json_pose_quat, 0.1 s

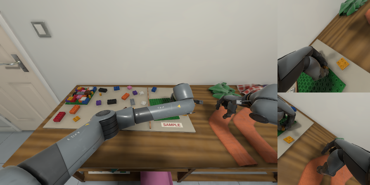R 509 -426 106, 0 0 -100, 99 -12 0, 26, tips 17 17 124, 26 75 124, 6 44 75, -13 40 67. L 591 -212 44, 0 2 -100, -97 23 1, 8, tips 17 -33 123, 25 -58 124, 6 -56 124, -14 -43 57. Base. Head 3 38. Camera 137 4 506, 79 4 -61, 5 -100 0
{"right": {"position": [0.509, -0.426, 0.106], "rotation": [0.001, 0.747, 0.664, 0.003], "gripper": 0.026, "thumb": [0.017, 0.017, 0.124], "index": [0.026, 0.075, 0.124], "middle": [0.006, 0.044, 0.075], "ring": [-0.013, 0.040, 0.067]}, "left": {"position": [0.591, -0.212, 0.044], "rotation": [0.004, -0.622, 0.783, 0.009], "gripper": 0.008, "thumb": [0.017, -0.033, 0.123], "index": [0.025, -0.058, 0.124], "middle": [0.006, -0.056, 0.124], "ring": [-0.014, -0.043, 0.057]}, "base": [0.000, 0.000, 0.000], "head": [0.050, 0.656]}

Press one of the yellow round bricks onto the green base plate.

{"right": {"gripper": 0.027, "index": [0.026, 0.076, 0.125]}, "left": {"position": [0.589, -0.212, 0.047], "gripper": 0.000, "thumb": [0.017, -0.039, 0.121], "index": [0.024, -0.055, 0.123], "middle": [0.006, -0.052, 0.123], "ring": [-0.013, -0.043, 0.056]}}
